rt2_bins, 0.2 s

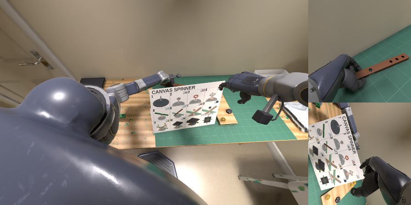R 481 -78 334, 38 -13 -92, 31 95 0, 47, tips 15 5 124, 14 89 125, 6 44 74, -10 40 66, -21 39 59. L 683 242 17, 20 -35 -92, -91 -42 -4, 16, tips 16 -25 124, 15 -68 125, 7 -43 74, -10 -40 66, -21 -39 60. Base. Head 34 57. Camera 92 39 676, 44 30 -84, 56 -83 0

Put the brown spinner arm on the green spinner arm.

0 128 128 128 128 128 128 131 128 128 128 128 128 128 128 128 128 128 128 128 128 128 128 128 128 128 128 128 128 227 127 126 128 128 131 128 128 128 128 128 128 128 128 128 128 128 128 128 128 128
